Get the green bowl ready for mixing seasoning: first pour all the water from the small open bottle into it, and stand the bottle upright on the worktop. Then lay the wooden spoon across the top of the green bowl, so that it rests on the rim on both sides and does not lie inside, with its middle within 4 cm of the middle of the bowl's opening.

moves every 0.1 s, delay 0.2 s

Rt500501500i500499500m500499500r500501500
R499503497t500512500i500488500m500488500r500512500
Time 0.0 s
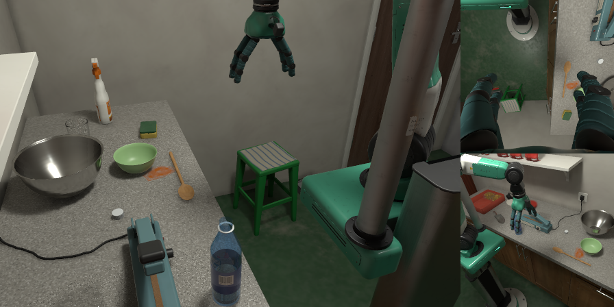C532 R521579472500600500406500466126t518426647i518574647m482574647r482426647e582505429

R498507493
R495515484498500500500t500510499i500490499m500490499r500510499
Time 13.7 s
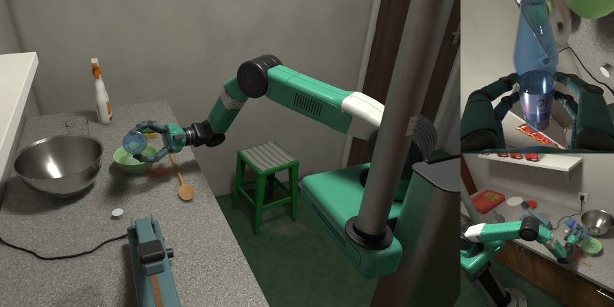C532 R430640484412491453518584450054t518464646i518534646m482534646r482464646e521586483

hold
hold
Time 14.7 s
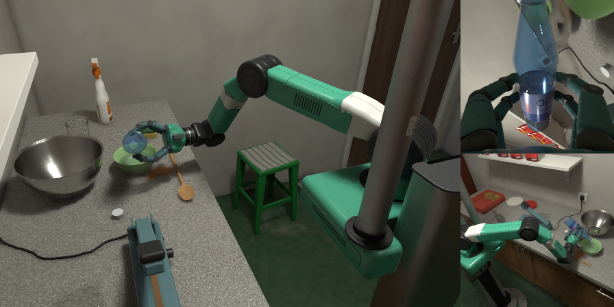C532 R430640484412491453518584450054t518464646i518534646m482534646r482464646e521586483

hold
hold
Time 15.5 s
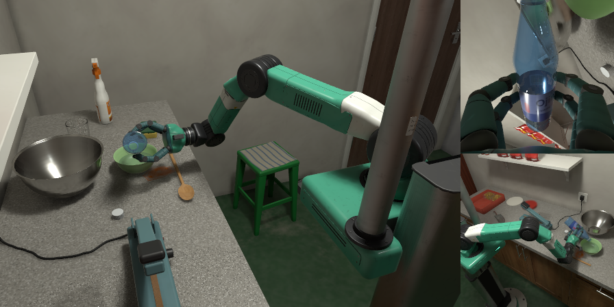C532 R431640484412491453518585450054t518464646i518534646m482534646r482464646e521585483

R534494467517500506500
R534495466522500508500
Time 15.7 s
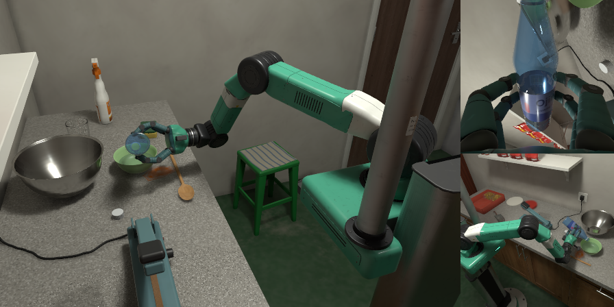C532 R434639481412491453517586452054t518464646i518534646m482534646r482464646e521582483

R533496467525499509500
R533497466526499509500
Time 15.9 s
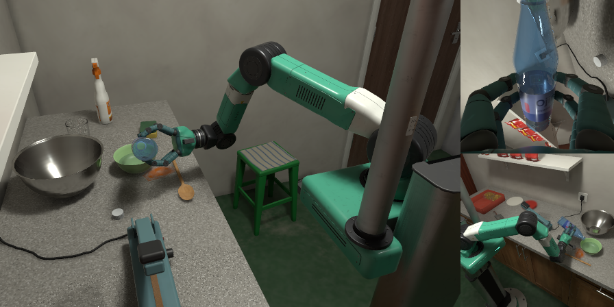C532 R441638475412493453514591460054t518464646i518534646m482534646r482464646e523575482

R531498466525499508500
R530499465524500508500
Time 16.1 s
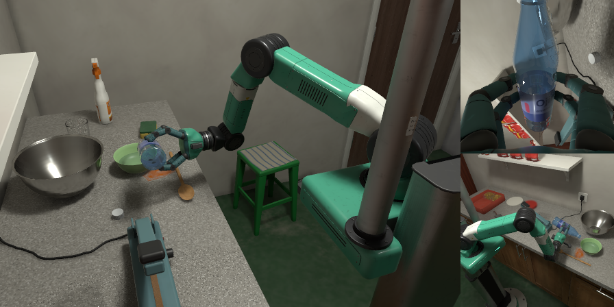C532 R447637469412496452509596475054t518464646i518534646m482534646r482464646e524570480

R529500465524499509500
R528501465523499511500
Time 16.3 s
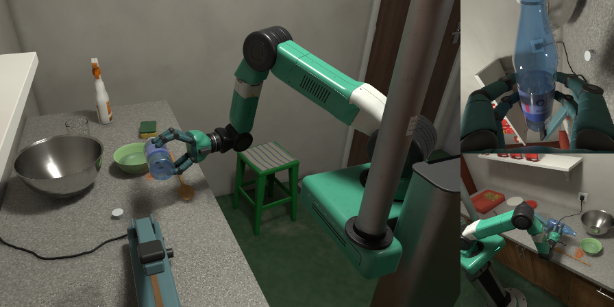C532 R453637462412499452503600491054t518464646i518534646m482534646r482464646e525565479

R526501466521498515500
R525503466519496519500
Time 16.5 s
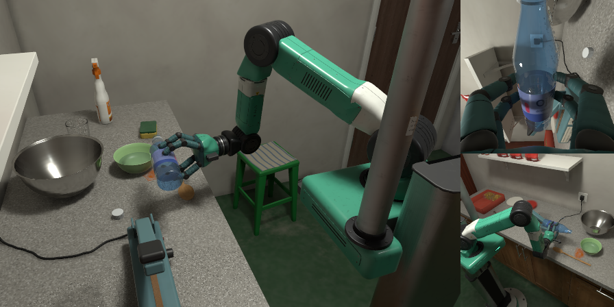C532 R459637456412501452498600507054t518464646i518534646m482534646r482464646e525562477

R523504467517494522500
R522505468516492523500
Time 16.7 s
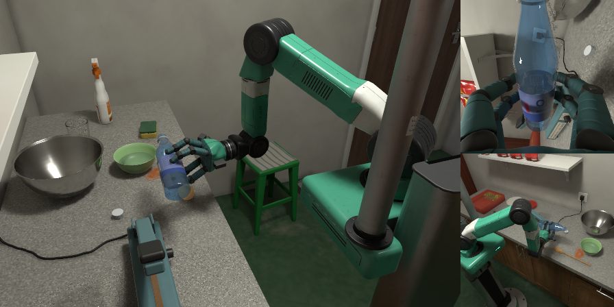C532 R464637449413501451489597521054t518464646i518534646m482534646r482464646e524561475

R521505467515490524500
R521505466516489524500
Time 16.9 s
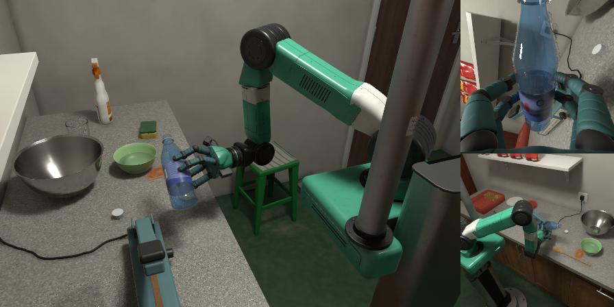C532 R468637443415495448475592532054t518464646i518534646m482534646r482464646e522565475

R520505466516487523500
R519505466517487522500
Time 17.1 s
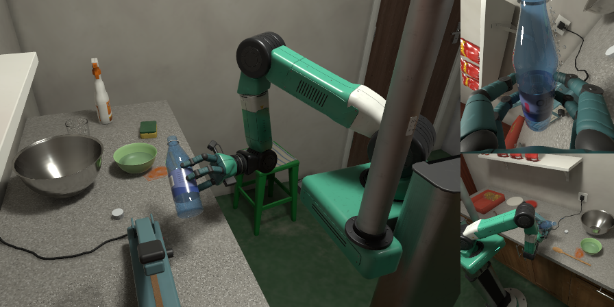C532 R473638437419487442460583538054t518464646i518534646m482534646r482464646e520570475

R518506466517485521500
R518506465517484520500
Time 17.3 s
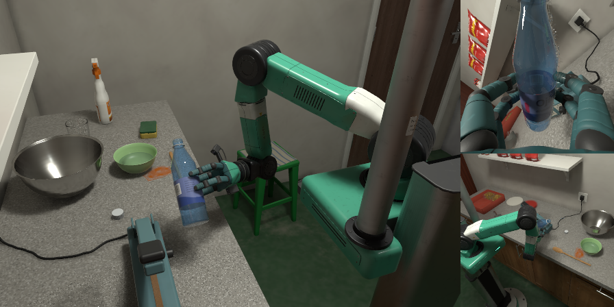C532 R477639430426482435445571543054t518464646i518534646m482534646r482464646e517575475

R517506465518483518500
R516506465518483517500
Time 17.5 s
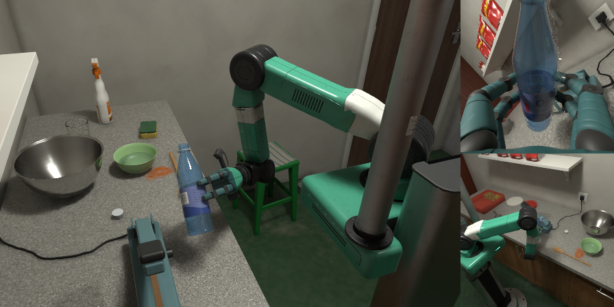C532 R481640423435480427432558545054t518464646i518534646m482534646r482464646e516577473

R515506466519482516500
R514507467519482515500
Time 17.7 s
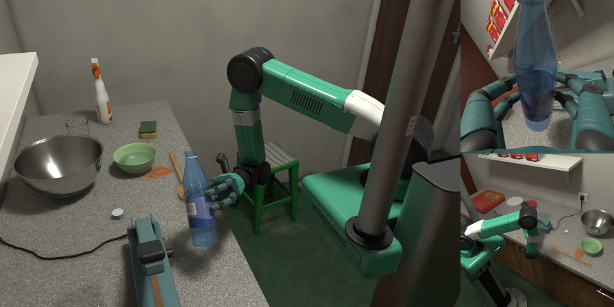C532 R484641416446481418421544542054t518464646i518534646m482534646r482464646e514577471

R513507469520481513500
R513507468520480512500
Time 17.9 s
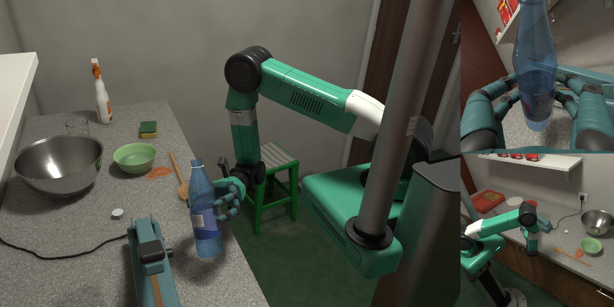C532 R488642410458486410412530537054t518464646i518534646m482534646r482464646e512575467

R512508468519479510500
R512510466518479509500
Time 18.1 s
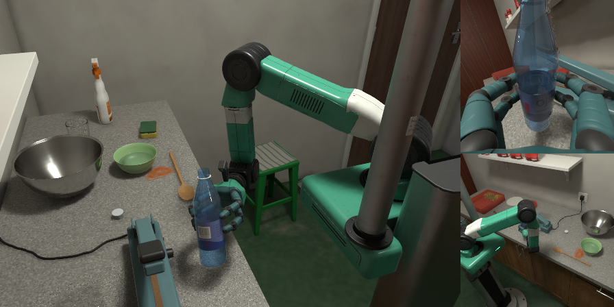C532 R491644403469495405406517529054t518464646i518534646m482534646r482464646e511572462

R512515466513483506500
R512518468508489503500
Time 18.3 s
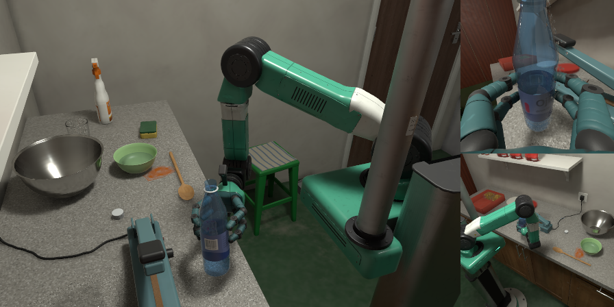C532 R493646397482505402402507518054t518464646i518534646m482534646r482464646e510567457

R509518477503495500500
R505514487
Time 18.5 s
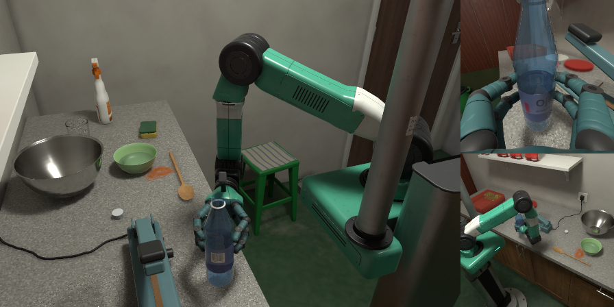C532 R496648391494514401400501506054t518464646i518534646m482534646r482464646e509564450

R502510495
R501507498500500500500
